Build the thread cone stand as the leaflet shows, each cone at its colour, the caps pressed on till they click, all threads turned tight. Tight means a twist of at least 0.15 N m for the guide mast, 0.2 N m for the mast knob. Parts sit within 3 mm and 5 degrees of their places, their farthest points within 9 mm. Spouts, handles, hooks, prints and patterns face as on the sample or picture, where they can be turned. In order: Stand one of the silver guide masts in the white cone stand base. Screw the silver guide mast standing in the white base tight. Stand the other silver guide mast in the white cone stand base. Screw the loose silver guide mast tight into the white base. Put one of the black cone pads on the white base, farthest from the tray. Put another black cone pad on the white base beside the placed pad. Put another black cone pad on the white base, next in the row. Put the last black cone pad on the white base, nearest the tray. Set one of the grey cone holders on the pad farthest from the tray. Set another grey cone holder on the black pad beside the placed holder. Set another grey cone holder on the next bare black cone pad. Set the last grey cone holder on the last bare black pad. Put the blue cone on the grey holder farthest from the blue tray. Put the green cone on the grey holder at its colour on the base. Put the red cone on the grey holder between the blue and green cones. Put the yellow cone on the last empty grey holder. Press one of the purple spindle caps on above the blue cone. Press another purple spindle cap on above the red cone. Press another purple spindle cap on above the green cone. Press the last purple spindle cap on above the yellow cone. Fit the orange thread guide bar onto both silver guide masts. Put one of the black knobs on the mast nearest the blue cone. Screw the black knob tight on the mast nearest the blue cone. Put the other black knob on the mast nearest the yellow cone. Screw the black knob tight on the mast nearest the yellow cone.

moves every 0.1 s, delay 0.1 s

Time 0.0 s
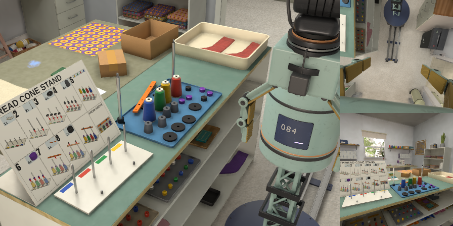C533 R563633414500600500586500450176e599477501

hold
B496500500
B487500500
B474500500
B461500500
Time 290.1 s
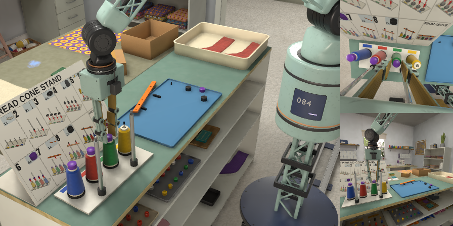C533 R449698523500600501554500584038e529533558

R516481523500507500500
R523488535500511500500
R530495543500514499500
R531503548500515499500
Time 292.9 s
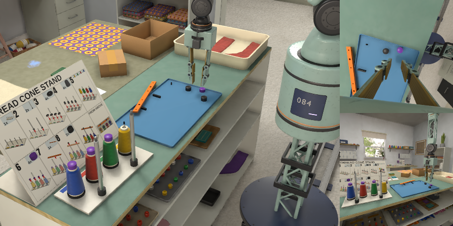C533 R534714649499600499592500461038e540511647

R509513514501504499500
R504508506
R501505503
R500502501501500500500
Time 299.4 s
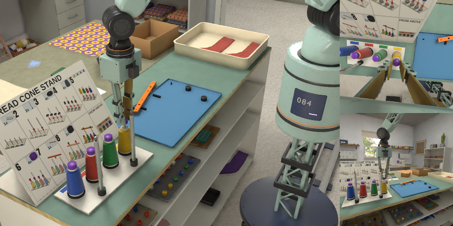C533 R462695541500600500554500584026e535521568

R500510500
R500508500
R500508500
R500507500
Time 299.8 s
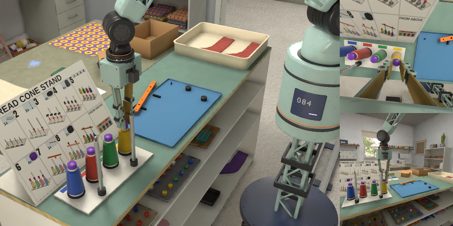C533 R462699541500600500554500584026e533523567

R500507500
R499509500
R499511500
R499512500
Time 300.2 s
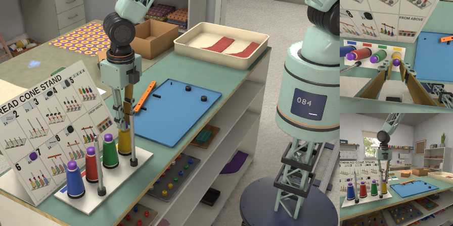C533 R462699541500600500554500584026e532524567

hold
R499509500
R500506500
R500503500
R499500500
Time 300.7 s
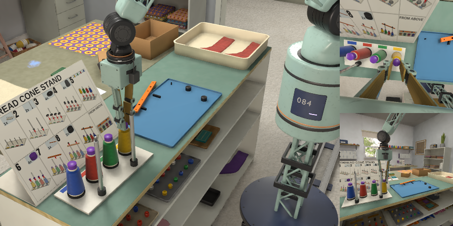C533 R462699541500600500554500584026e533524567

R499499500
hold
hold
R499499500501500500511
hold
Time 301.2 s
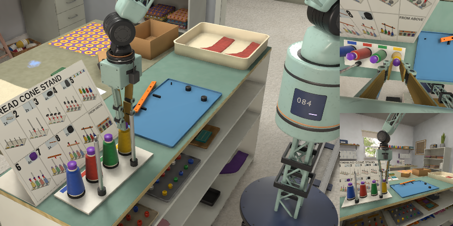C533 R462699541500600500554500584026e533524567

hold
hold
hold
hold
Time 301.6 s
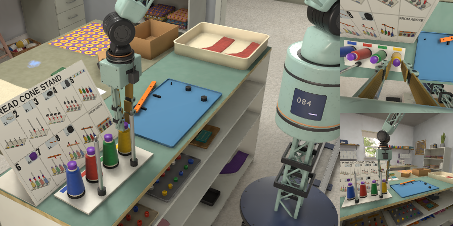C533 R462699541500600500554500584038e533524567

hold
hold
R501492502
R501484505500501500500
R502479514499505500500
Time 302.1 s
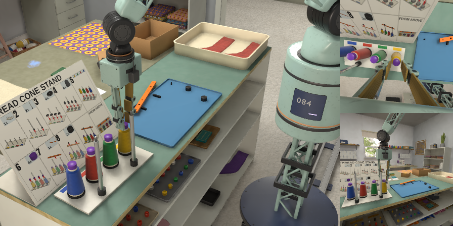C533 R462697541500600501554500584037e533523567

R502481523499509499500
R504487534500512499500
R506494541500515499500
R506502544500516499500
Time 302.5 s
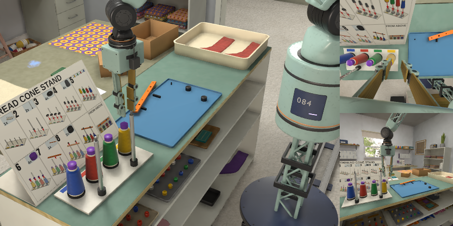C533 R463690552500600500565500576038e536517574

R505507545500516499500
R505510544500516499500
R505511544501516500500
R505512544501516500500
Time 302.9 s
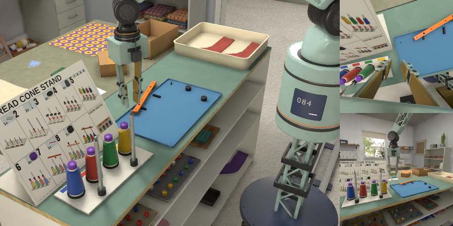C533 R465693571500600498581501558038e535515586

R506513544501516499500
R506513545501516499500
R505513544501516500500
R505513543501516500500
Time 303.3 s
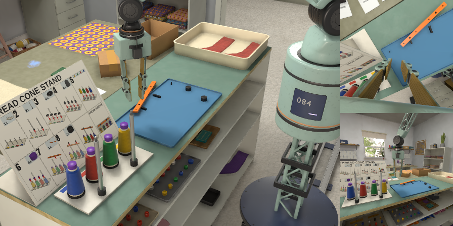C533 R468699589500600498593500537037e533515597

R506514544501516500500
R506514545501516500500
R505514544501515500500
R505514544500515500500
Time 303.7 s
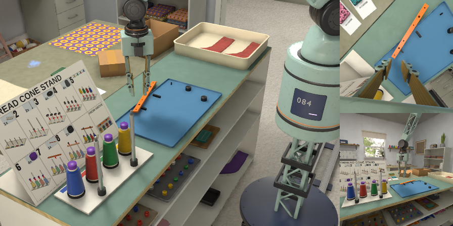C533 R470704608500600497599501515038e530517609

R505515544500516500500
R506516545501516500500
R506518543501516500500
R504518539501514500500
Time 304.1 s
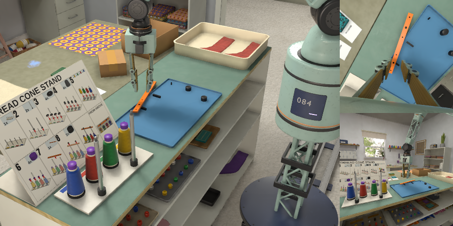C533 R472711626499600496600500492038e527521623

R504517533501512500500
R503515523501508500500
R502512514501505500500
R501507507
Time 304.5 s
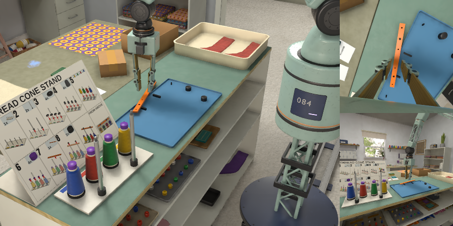C533 R474718639499600496597500476037e524526633

R500504502
R500502500
R500501500501500500500
hold
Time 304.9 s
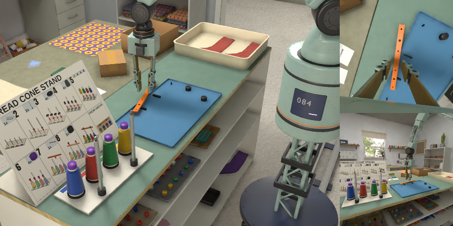C533 R474719640499600497597500475038e523528634

hold
R500507500
R500513500
R500516500
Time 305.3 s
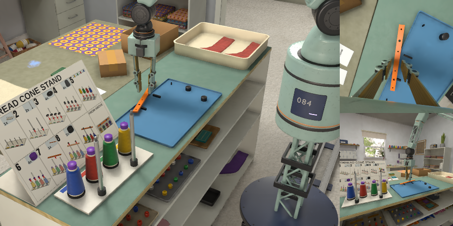C533 R474721640499600497597500475038e523528634

R500513500
R500508500
R500506500
hold
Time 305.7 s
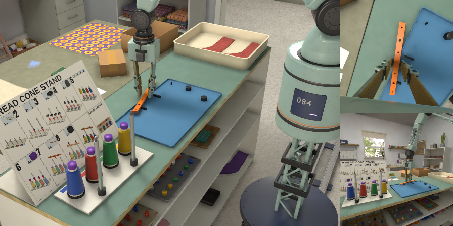C533 R474726640499600497597500475037e520533635

hold
hold
R500500500500500500480
hold
hold
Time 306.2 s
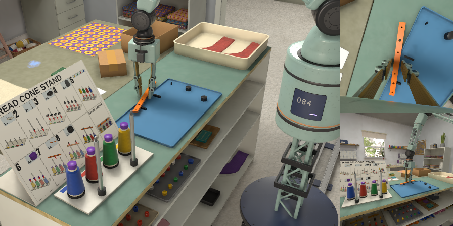C533 R474726640499600497597500475038e520533635

hold
hold
R500500500500500500493
hold
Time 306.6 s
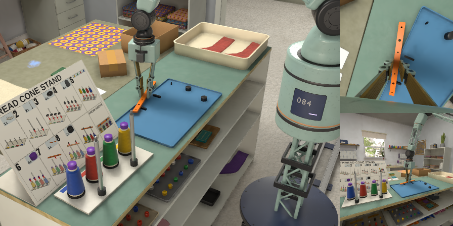C533 R474727640499600497597500475021e519533635

hold
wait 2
R499491497502500500500
R499481492503501499500
R498472481503501499500
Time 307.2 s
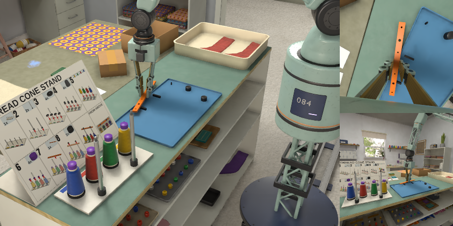C533 R474724639499600498597501475021e520532634

R496469471502502499500
R494468461501502499500
R492469454500503499500
R490472451499503500500
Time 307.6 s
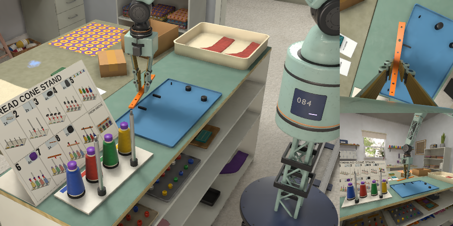C533 R472713628499600501596501472021e526523623

R489474450498503500500
R489475450498503500500
R488477449498503500500
R487477448499504500500
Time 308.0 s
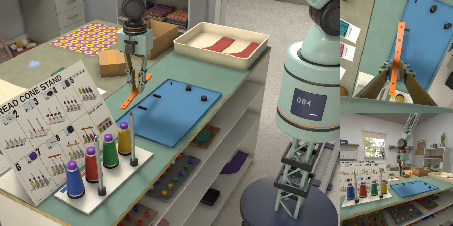C533 R468702608499600501595501468021e530517609

R487478448499504500500
R487479449499503500500
R488479449498503500500
R488479449498503500500
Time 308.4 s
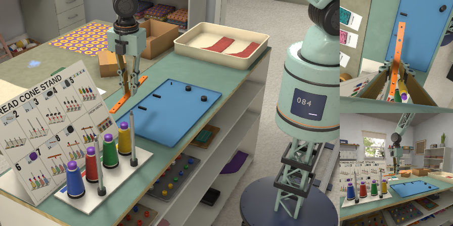C533 R462691584500600502593501462021e534514595

R488479448498503500500
R489479447499504500500
R491479448499504500500
R492480448499503501500
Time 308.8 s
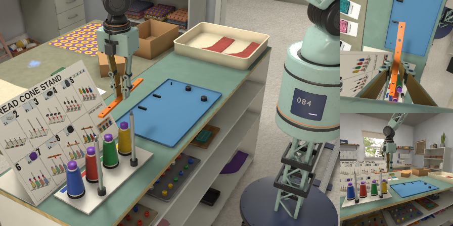C533 R457682562500600502590500457021e537513583

R493480448498503501500
R495479447498503500500
R497479447499503500500
R499480447499504500500
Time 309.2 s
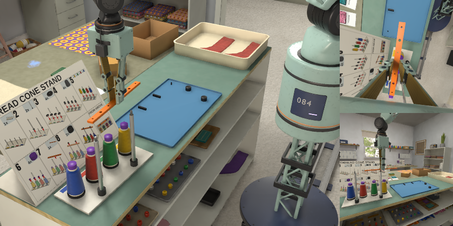C533 R455675542500600501589500454021e540514572

R501481446499504501500
R504484446498503501500
R506487447498503500500
R507495456499503500500
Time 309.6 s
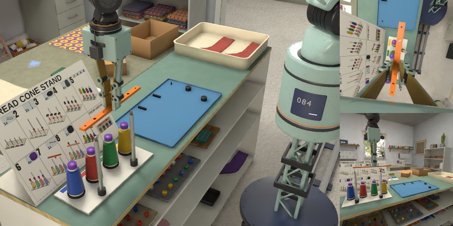C533 R455666520500600501586501449021e544515561

R506502467499502500500
R504508480
R502508491
R501506497
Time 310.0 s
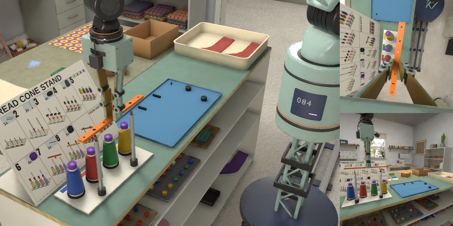C533 R458667505500600501584501446021e545518552

R501504500
hold
hold
hold
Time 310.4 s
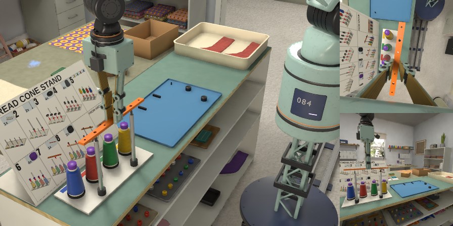C533 R458668504500600500584500446021e545518552

R499500500
R500502499
R500505499
R500506500
R500505500
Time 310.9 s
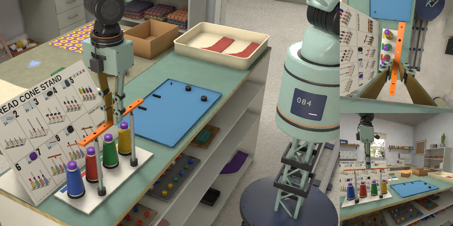C533 R458669504500600500584500446021e544519552

R500504500
R500504500
R500506500
R500499500
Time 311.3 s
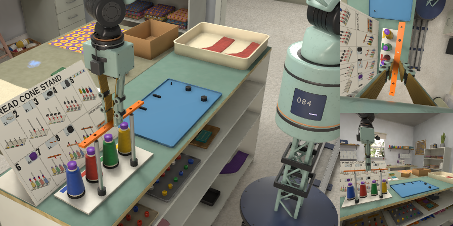C533 R458671504499600500584500446021e544519552

hold
hold
hold
hold
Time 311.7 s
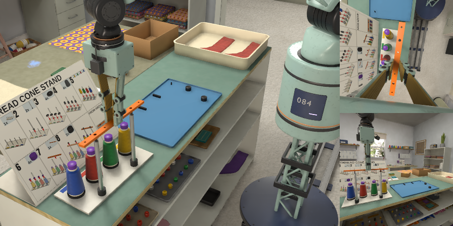C533 R458670504500600500584500446021e544519552

R500500500
hold
R500502500
R500502500
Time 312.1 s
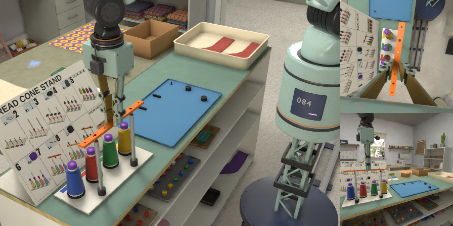C533 R458671504500600500584500446021e544520552

R500502500
R500502500
R500502500
R500503500
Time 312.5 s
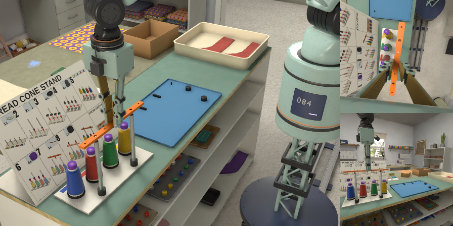C533 R458672504500600500584500446021e543520552

R500502500
R500502500
R500502500
R500503500
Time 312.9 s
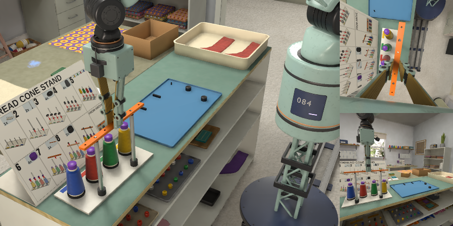C533 R458673504500600500584500446021e543521551

R500502500
R500502500
R500502500
R500503500
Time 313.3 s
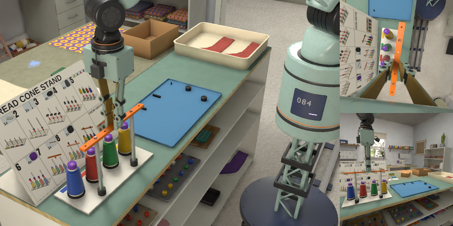C533 R458674504500600500584500446021e543521551

R500502500
R500502500
hold
hold
hold
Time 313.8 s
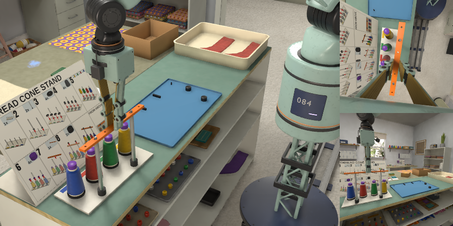C533 R458674504499600500584501446021e542521551

R500503500
hold
R501502499
hold
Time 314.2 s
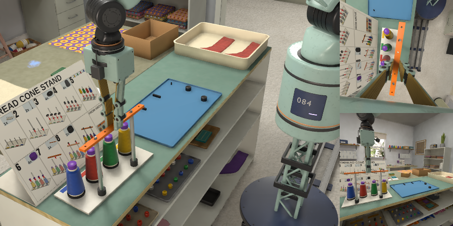C533 R458674505499600500584501446021e542521551

R500502499
R499502500
R498502500
hold
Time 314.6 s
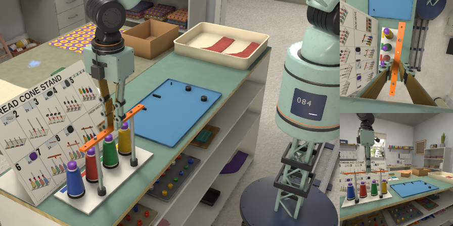C533 R458674504499600500584500446021e543521551

R499502501
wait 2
R501502501
hold
R501502500
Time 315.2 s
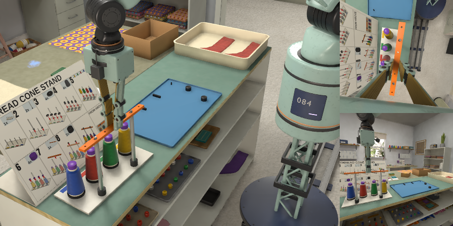C533 R458674505500600500584500446021e542521551

R502502500
R502502499
R501502498
R500502498
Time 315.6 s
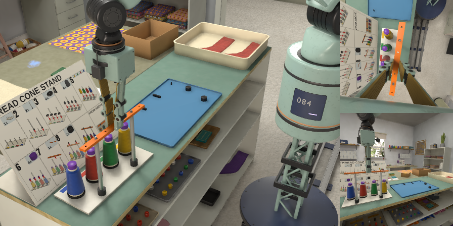C533 R459674505499600500584501446021e543521551

R500502498500500499500
R500502498
R499502498
hold
